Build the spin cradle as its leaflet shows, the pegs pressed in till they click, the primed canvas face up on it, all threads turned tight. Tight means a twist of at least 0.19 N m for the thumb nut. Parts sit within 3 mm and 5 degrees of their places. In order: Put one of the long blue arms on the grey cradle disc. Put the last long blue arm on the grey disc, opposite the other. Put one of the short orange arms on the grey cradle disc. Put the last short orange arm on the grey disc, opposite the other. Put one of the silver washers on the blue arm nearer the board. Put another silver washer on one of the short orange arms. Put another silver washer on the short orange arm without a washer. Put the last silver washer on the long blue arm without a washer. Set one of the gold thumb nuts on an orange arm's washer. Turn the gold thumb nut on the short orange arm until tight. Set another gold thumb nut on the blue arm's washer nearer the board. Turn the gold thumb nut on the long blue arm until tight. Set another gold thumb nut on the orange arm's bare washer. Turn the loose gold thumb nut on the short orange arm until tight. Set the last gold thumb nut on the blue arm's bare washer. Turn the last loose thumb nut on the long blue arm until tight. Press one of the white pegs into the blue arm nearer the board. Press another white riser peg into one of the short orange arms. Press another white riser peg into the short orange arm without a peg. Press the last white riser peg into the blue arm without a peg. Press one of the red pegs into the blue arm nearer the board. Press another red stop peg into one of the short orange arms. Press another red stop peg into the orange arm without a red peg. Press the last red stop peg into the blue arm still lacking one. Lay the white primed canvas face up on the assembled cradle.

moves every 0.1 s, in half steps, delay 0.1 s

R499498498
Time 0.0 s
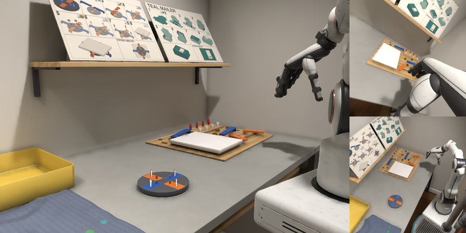C510 R617525519500600500442500582137t521485675i530648677m506649678r482650673l460647646e602432403

hold
hold
R500500500
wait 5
R498498496
hold
R499498498
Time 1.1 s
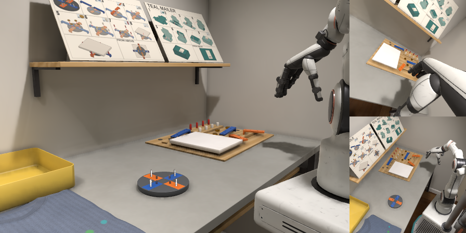C510 R617525519500600500442500582137t521485675i530648677m506649678r482650673l460647646e602432403

hold
hold
B500499500
B502493500
B505482500
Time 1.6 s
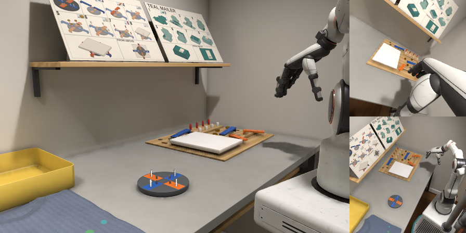C510 R617525519500600501442500582137t521485675i530648677m506649678r482650673l460647646e603432404

B508470500
B511459500
B514450500
B515444500
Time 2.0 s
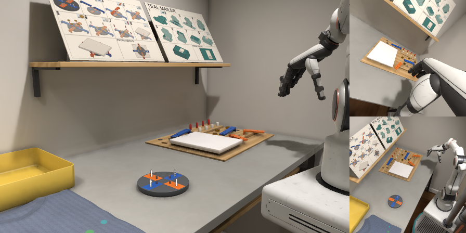C510 R627525531500600501442500582137t521484675i530648677m506649678r482650673l460647646e614432417

B516441499
B516440499
B516442500
B515445500
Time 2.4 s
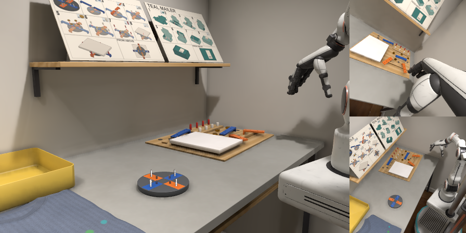C510 R645525552500600500442500582137t521485675i530648677m506649678r482650673l460647646e632432439

B514449500
B511458500
B509469500
B506480500
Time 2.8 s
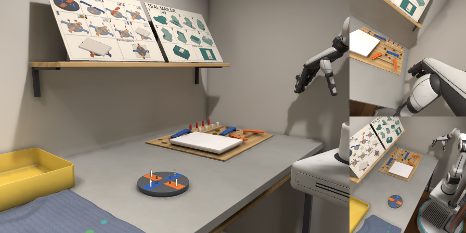C510 R658526569500600500442500582137t521485675i530648677m506649678r482650673l460647646e644432454

B502491500
hold
hold
hold
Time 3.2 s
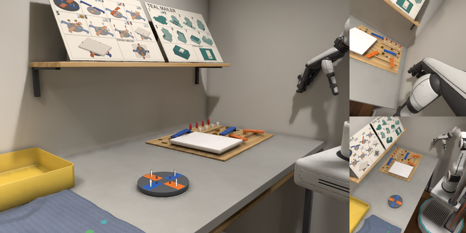C510 R660525571500600500442500582137t521484675i530648677m506649678r482650673l460647646e646432455

hold
hold
hold
hold
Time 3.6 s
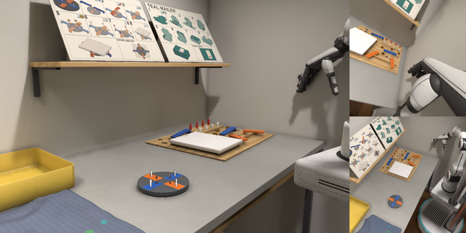C510 R661525571500600500442500582137t521485675i530648677m506649678r482650673l460647646e646432456

R499506498e500506500
R499518498e500520500
R499534498e500534500
R500544500e501542502
R500550500e502542504
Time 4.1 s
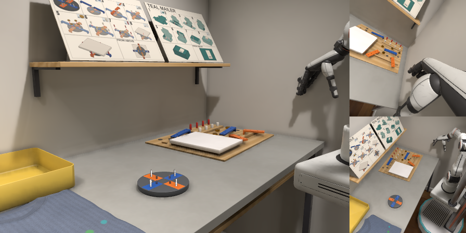C510 R660531571500600500442500582137t521484675i530648677m506649678r482650673l460647646e646439456

R500546500e501540502
R499538498e500540500
R499538498e499540498
R500538500e500540500
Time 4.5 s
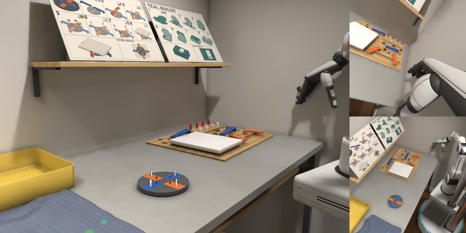C510 R661541571500600500442500582137t521484675i530648677m506649678r482650673l460647646e646448456

R500538500e500540500
R499536498e499540498
R499538498e499540498
R499536498e499540498
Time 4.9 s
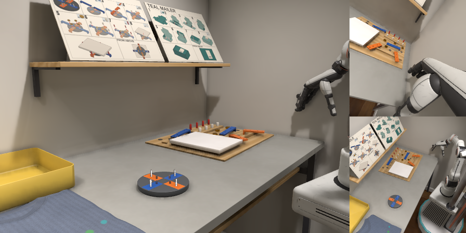C510 R661549571500600500442500582137t521484675i530648677m506649678r482650673l460647646e646454456

R500526500e498540496
R500512500e499524498
hold
hold
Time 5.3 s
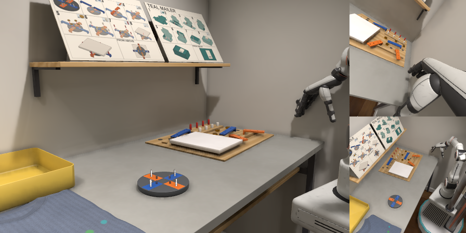C510 R661555571500600501442500582137t521484675i530648677m506649678r482650673l460647646e646462456

hold
R499500498
hold
Ri499500500m500495500
Ri496500500m500466495r500478502l500493503
Ri494500500m501428470r500439488l503462509
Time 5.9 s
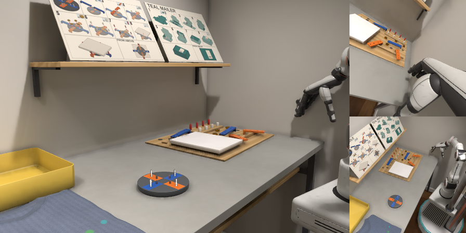C510 R661555571500600500442500582137t521485675i529648677m506644678r482649673l460647646e646462456

Ri493500499m502429443r503414448l509420487
Rm503458441r504438426l509420447
Rm502486466r502476440l506456436
Rr501498473l502492460
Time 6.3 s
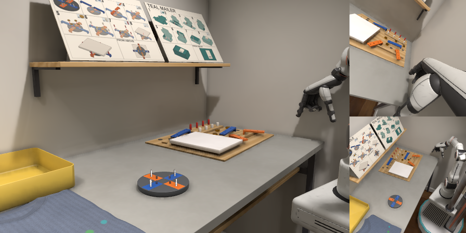C510 R661555571500600500442500582099t521484675i522644678m508565616r485557609l469555613e646462456

Rm500498493l500502484
Rt500501501i500502500l500501493
R496498502t500502501i500499501
R491496504t500512503i500488503m500500496r500501497l501501497
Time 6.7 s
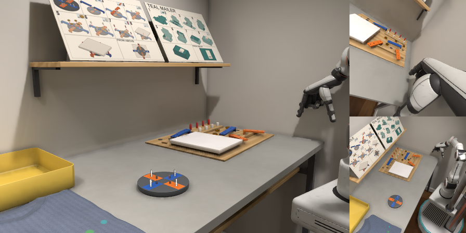C510 R660555571500600500442500582097t521485675i521644677m508562606r486557594l469555585e646462456

R484494508500498500500t500505501i500497500m501500500r500501500l501501500
R477494511502498499500t500510503i500488502m500500498r500500498l501501499
R470492516502498499500t500497499i500508498m500500502r500500501l500500501
R465488519501496497500t500502499i500507497
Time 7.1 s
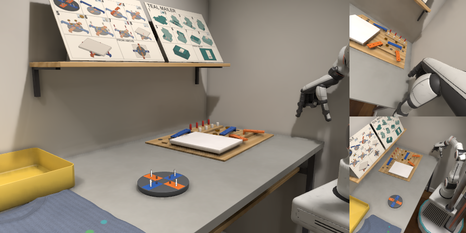C510 R656554574501600501441500581079t522495678i522628681m509562604r486557593l470556584e645462456

R460486523t500505499i500509497
R453484527502496499500i500501498
R448482530504496498500t500507499i500498498
R444480531504496498500t500502499
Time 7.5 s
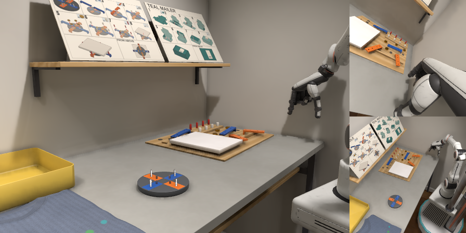C510 R649551579502600501439500580078t522499677i522635680m509562606r486557594l470556584e645462458

R444482531504494498500t500503500i500493499
R444484531504494498500t500505500i500496500
R442484532504496498500i500492500
R442484532504496498500t500505500
